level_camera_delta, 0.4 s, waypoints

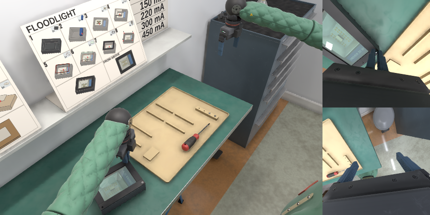R 314 628 1098, 0 100 0, 75 0 67, 110. L -151 802 583, 0 100 0, 33 0 94, 8. Camera 863, -1 68 74, 100 2 0

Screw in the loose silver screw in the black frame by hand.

R500500500 L501500500500601500497
